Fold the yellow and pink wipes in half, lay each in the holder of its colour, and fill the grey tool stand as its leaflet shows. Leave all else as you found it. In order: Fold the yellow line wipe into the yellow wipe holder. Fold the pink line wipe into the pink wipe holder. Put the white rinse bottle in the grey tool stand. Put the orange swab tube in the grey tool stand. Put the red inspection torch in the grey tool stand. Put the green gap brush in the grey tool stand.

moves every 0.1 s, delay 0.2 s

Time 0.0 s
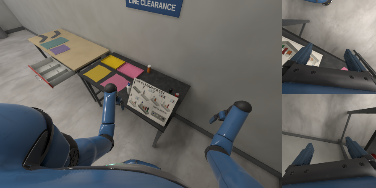C552 R641684327500600500403500524094e589640269 L451684361500600500403500524094e450651285

hold
R496496504500501500500 L500502498500503500500
R490490511500504499500 L500505494500507500500
R485486516501506499500 L499509489500511500500
R482484518502506499500 L499512485500515500491
R480484519502506498500 L499514484500517500500
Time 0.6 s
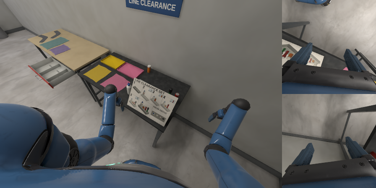C552 R636680332501600501405501530094e587640271 L450687357500600500407500537087e450652282

R480484519502506498500 L499514483500518500485
R480485518502506499500 L499514483500518500500
R480486518503506499500 L499515483500518500485
R479487518503506498500 L500515483500518500500
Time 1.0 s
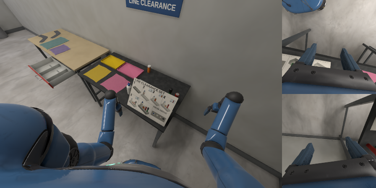C552 R627673341504600504408502539094e584639275 L450694350500600500421500561063e450654273

R478488517503507498500 L500514483500518500496
R476488516504507498500 L499514483500518500500
R475489514504506498494 L499515483500518500500
R473491512504507498500 L499515483500519500500
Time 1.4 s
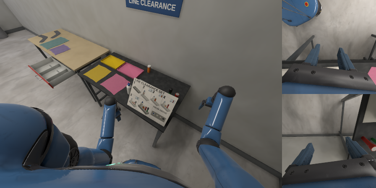C552 R618668348508599508412503547094e579639277 L450699343500600500438500579052e450655264

R472492511504508498489 L499514483500519500500
R472493508504507499500 L499514483500518500500
R471496505504507499494 L499515483500518500500
R470499501504508500500 L500514483500517500500
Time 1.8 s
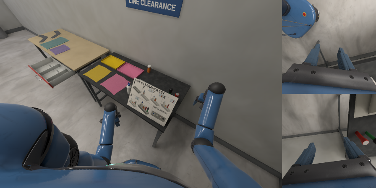C552 R604664353512598514419502558077e573641277 L450707335500600500467500594052e450655256

R470500498504508500494 L500513484500517500500
R470503495503508500500 L500511487500514500500
R471505493503508501494 L499508491500510500500
R472506491502508501500 L499505494500506500500
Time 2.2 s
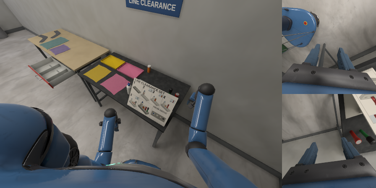C552 R590665351514597517427499568065e566644273 L450713328500600500489500599052e451655249

R472508490502507501493
R471511489502508502500
R469513486501509502495
R465517483501510503500
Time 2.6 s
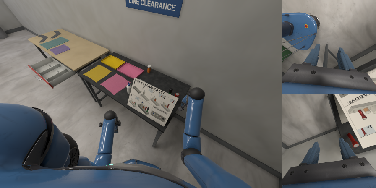C552 R579668347515597519435495576058e560648266 L449714327500600500493500600052e451655247

R460522480500512504500
R457526479499514505500
R458528479498514506500
R459531479497514506500
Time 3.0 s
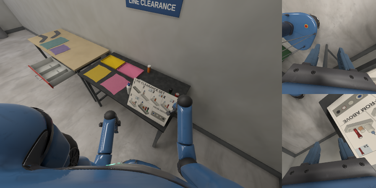C552 R562678339513598516450492586053e555652256 L449714327500600500493500600052e451655248

R459532480497515506500
R459531480497515506500
R459530481497514505500
R458531480497514505500
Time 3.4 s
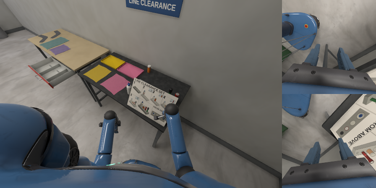C552 R544692330508599509472493596053e552654248 L449714327500600500493500600052e451655247

R458530480497515505500
R459528480497514504500
R460527481497513503500
R468523485497512503500
